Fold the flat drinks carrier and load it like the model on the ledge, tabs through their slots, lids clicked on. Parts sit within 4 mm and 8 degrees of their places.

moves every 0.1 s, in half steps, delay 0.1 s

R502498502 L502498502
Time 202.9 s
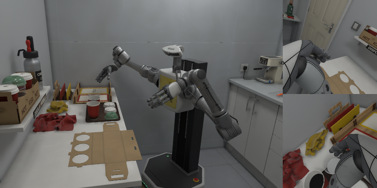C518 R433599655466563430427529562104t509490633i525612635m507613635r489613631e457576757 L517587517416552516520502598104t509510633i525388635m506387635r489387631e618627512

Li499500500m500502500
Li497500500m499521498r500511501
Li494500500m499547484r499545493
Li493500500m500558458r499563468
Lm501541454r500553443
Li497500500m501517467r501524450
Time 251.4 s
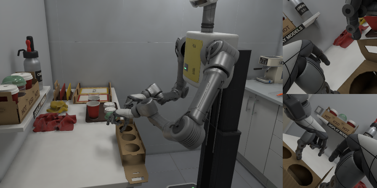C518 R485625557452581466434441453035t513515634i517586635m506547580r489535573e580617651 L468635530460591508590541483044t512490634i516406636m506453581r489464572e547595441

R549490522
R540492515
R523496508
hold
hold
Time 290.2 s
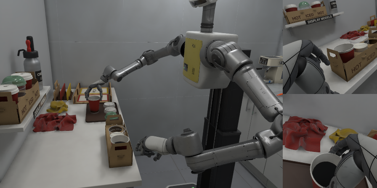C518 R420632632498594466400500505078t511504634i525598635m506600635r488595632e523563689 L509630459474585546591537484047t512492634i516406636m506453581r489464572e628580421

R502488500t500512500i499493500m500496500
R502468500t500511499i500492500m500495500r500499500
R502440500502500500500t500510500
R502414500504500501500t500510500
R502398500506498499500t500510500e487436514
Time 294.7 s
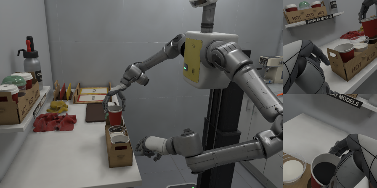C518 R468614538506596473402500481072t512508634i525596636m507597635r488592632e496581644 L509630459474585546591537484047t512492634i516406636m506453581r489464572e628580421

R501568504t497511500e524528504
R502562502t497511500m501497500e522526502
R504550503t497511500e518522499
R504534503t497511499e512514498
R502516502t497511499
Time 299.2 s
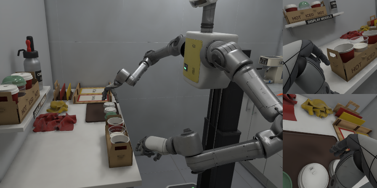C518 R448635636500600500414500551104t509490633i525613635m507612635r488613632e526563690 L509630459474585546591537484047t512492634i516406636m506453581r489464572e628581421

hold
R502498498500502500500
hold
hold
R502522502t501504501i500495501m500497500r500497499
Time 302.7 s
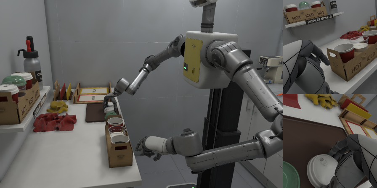C518 R448652636500600500415500552071t512509634i525596636m506596635r489592631e527573686 L509630459474585546591537484047t512492634i516406636m506453581r489464572e628580421

R502476500t499518498m500494499
R502450498t499518498
R505428485500496500500t499517498
R510420465500490500500t499516499e482464509
R515428438500484500500t499516499e472476495
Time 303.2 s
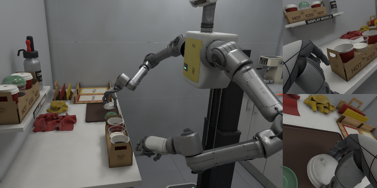C518 R448641634500600500414500550070t512510634i525596636m506596635r488592631e526569688 L509630459474585546591537484047t512492634i516406636m506453581r489464572e628580421

R519446414500480498500t498516499e467498480
R521456398500476500500t498516499e463512469
R524460396500476500500t498516499
R523460398500476500500t498516499
R523458398500476498500t498516499
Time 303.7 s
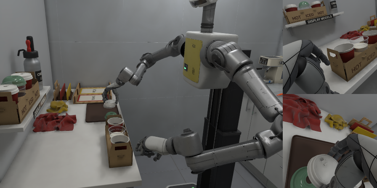C518 R453628611500600500406499533069t512510634i525596636m506596635r488592631e518568683 L509630459474585546591537484047t512492634i516406636m506453581r489464572e628581421

R523458398500476498500t498516499e450512449
R521458398498476500500t498516499e449508445
R521462398498476500500t498516499e449510441
R523464398500478500500t497515498e449514432
R524468396500480500500t497515498e450516423
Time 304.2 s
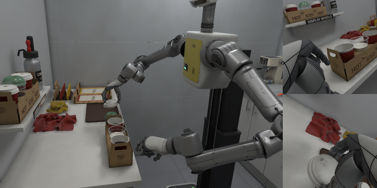C518 R458618586500600500401500514069t512510634i525596636m506596635r488592631e505572669 L509630459474585546591537484047t512492634i516406636m506453581r489464572e628580421

R524476395498482500500t497516498e454518415
R524486393498486498500t497516499e457520407
R522492394498488498500t497516499e462520402
R522494392500490500500t497515499e467518397
R524498395500492500500t497516498e471516396
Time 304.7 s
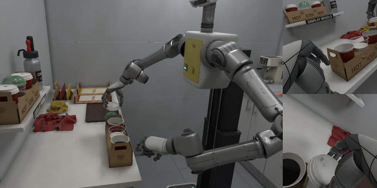C518 R464613555501600500400501498069t512510634i525596636m506596635r488592631e493577646 L509630459474585546591537484047t512492634i516406636m506453581r489464572e628580421

R524498393498492500500t497516498e477512395
R524498393498492500500t497516498e483510396
R524498395498492502500t496515499e489504395
R524498395500492502500t496515499e493500397
R524498395498492500500t496515499e497496396
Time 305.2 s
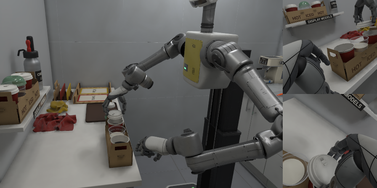C518 R470613526500600501400500491069t512510634i525596636m506596635r488592631e488580618 L509630458474585546591537484047t512492634i516406636m506453581r489464572e628580421

R524498393498492500500t496517498i500489500m500492500r500498500e503494399
R524498393498492502500t496518498e499478400
R524498395498492502500t496518498r500498500e486446402
R523506398498492500500t496518498e487438409
R520516406498492500500t496518498m500493499e506462414
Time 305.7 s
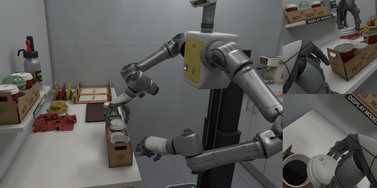C518 R476613497500600501401500484069t512510634i526595636m507595636r489590631e486574591 L509630458474585546591537484047t512492634i516406636m506453581r489464572e628580421

R515532438t496518498e518496444
R508540477t496518498e516514478
R502530500t496518498
Rt496518498
Rt496518498
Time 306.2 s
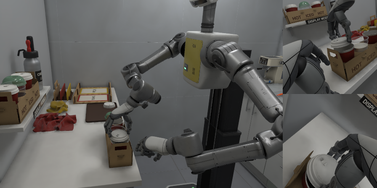C518 R478621486500600501402500481069t512510634i526595636m507595635r489590631e489571579 L509630459474585546591537484047t512492634i516406636m506453581r489464572e628580421

Rt496518498
R502500502t496519498
R505510505502498502500t496520498m500493500
R507518509505498505500t496520498i498490500
R507520509t496520498
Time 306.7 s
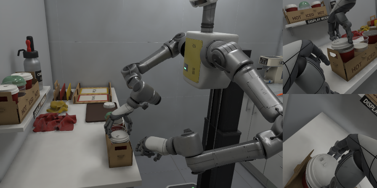C518 R478623486499600501402499480072t512508634i526596636m507596636r488590631e489572580 L510630458474585546591537484047t512492634i516406636m506453581r489464572e628580421

R503520505t496521498r500498500
R502520502t496521498
R502520502t497521498
R502524502t497522498
R502530502t502523499r500498500
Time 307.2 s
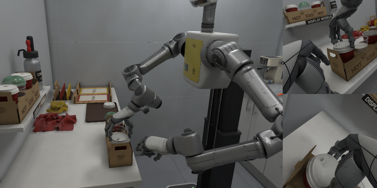C518 R479626487497600502402498480076t511506633i526597635m506598636r488590631e490574579 L510630459474585546591537484047t512492634i516406636m506453581r489464572e628580421

R502530502t502523499
Rt502523499
R501516504t502524499
R501504504t502524499e496496499
R501492504t502525499m501490499
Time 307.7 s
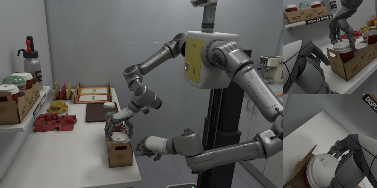C518 R479627487497600502402498480079t511504633i526599635m506599635r488590631e491574579 L510630459474585546591537484047t512492634i516406636m506453581r489464572e627581421

R501480504t502525499
R503480505t502525499
Rt502525499
R504494503t502525499
Rt502525499
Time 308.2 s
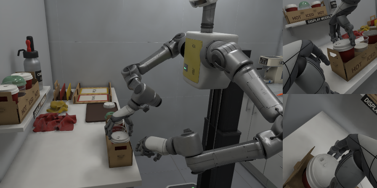C518 R479624487498600503402499480079t511504633i526599635m506599635r488590631e489573580 L510630458474585546591537484047t512492634i516406636m506453581r489464572e628580420

Rt502525499
Rt502525499
R499506504t502525499
R495516503498500502500t502525499
R495514503t502525499
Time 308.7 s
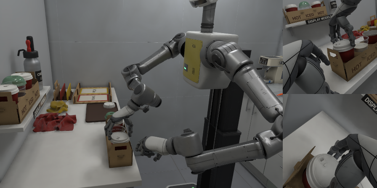C518 R478626487498600503402499480079t511504633i526599635m506599635r488590631e490573580 L509630458474585546591537484047t512492634i516406636m506453581r489464572e628580420

R500502502t502525499
Rt502526499r501498500
Rt502526499
Rt502521500i498490500m500492500
Rt501508500i499496500m500497500r500499500 L502498502
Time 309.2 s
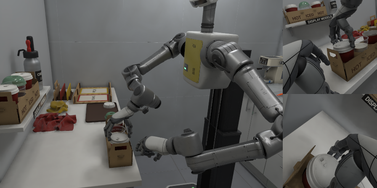C518 R478627487498600502402498480079t511503633i526598635m506598635r488590631e490574580 L510630459474585546591537484047t512492634i516406636m506453581r489464572e628580421

R502498502t500499500i500501500m500501500r499500500
R502476502r500501500
R501450504498502500500i500501500m500501500r500502500e488476498
R498432526500504500500t500499500i500501500m500501500
R491432555500506500500t499496500i499504500m500504500r500508500
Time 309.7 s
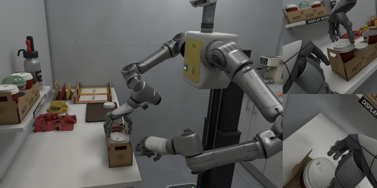C518 R478620487498600501402498481082t511502633i526600635m506600635r488591631e489571580 L509630458474585546591537484047t512492634i516406636m506453581r489464572e628580421

R484450584500510500500t499494500i499507500m501507500r501514500e463466563
R480474606500516500500t499492500i499507501m501510500r501517500e462468579
R478490616500520498500t499492500i499505501m500509500r501514500e475488587
R478498616500522498500i499505499m500506500r500509500e491510588
R479500614500524498500r500504500e497510589
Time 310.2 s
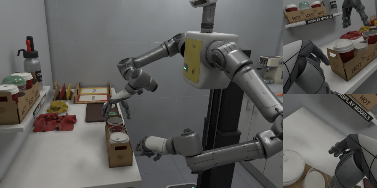C518 R473611511498600500400498493103t509491633i525609636m506611636r489611632e481566598 L509630459474585546591537484047t512492634i516406636m506453581r489464572e628580421

R481502614502522498500e499502589
R479500614502522500500e489470589
R478500616502522500500e483442590
R478500616500522498500e491446590
R478500616500522498500e507470592
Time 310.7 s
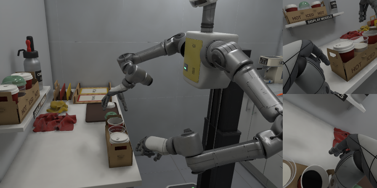C518 R467611540498600501401498513104t509490633i524608636m506613636r489613632e479561622 L510630459474585546591537484047t512492634i516406636m506453581r489464572e628580421

R478502616500522498500e519486594
R479504614500522500500e525488593
R479514612502522500500
R479524610502520500500
R480536606500518498500
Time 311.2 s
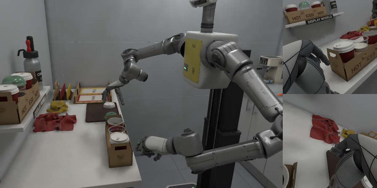C518 R461614569499600500405499532104t509490633i524608636m506613636r489613632e484556647 L510630459474585546591537484047t512492634i516406636m506453581r489464572e628580421

R481544602500516500500e542496576
R481554598500514500500e541496568
R484560597500514500500e543500560
R484560593500514500500e548514555
R483558588500512502500e548516551
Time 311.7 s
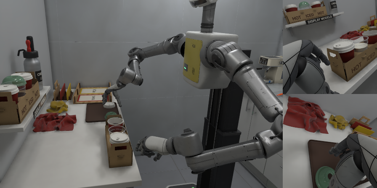C518 R456627595500600500411500545104t509490633i524608636m506613636r489613632e495556667 L510630459474585546591537484047t512492634i516406636m506453581r489464572e628580421

R487550575500510502500
R491536555500508500500
R497518530
hold
hold
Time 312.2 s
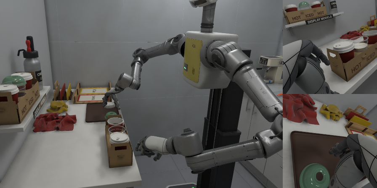C518 R453637610500600500414500551104t509490633i524608636m506613636r489613632e504558676 L509630459474585546591537484047t512492634i516406636m506453581r489464572e628580421

hold
R502522500t501504501i500503499m500499500r500499500
R502546500i500500499m500496500r500495500
R502558498t500506502i500501500m500499500
R500558498500502502500t500501500i501504499r500500499e501532482
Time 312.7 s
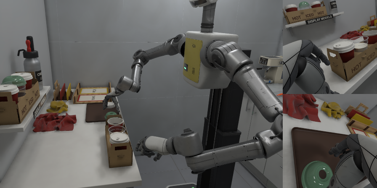C518 R453643609500600500414500551098t509494634i524606637m506610636r489610632e505561675 L510630459474585546591537484047t512492634i516406636m506453581r489464572e628580421

R502550500i501502499m500498500r500499500e501526484
R502538500t500504501i500501500
R502520502t500512502i500495501m500495500r500499500
Rt500499500i500501500m500501500
R502500500t499502500i500498500m500499500
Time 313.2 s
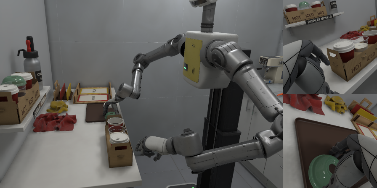C518 R453653609500600500414500552089t510502636i525606636m506607636r489609631e505568672 L509630459474585546591537484047t512492634i516406636m506453581r489464572e628580421

Rt499492498i500502499m500501500
Rt499496499i500502499m500499500r500498500
R502498502t500499499i500499499m500496500r500494500
Rt501505500i500494500m500492500r500491500
Rt502509500i500491500m500490500r500490500
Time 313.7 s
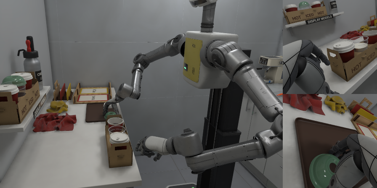C518 R453653609500600500414500552096t510495634i525608636m506607636r489607631e505568672 L509630459474585546591537484047t512492634i516406636m506453581r489464572e628580421

Rt502509500i500490500m500489500r500489500
Rt500499500i500490500m500501500r500494500
Rt500501500i500501500m500500499r500498500
Rt500509501i500500501m500499500
Rt501518501i499497501m500496500
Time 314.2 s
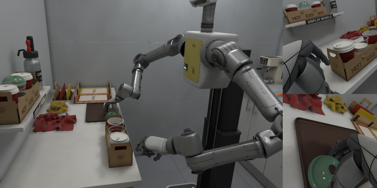C518 R453653609500600500414500552083t510500634i525598636m506600635r489594631e505568672 L509630459474585546591537484047t512492634i516406636m506453581r489464572e628580421

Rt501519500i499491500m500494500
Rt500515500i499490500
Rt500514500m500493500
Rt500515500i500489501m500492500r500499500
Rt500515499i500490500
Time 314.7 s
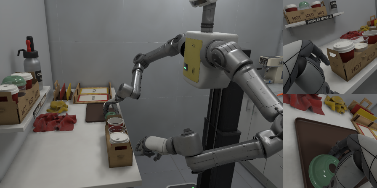C518 R453653609500600500414500552077t511505635i525598636m506599635r489594631e505568672 L509630459474585546591537484047t512492634i516406636m506453581r489464572e628580421

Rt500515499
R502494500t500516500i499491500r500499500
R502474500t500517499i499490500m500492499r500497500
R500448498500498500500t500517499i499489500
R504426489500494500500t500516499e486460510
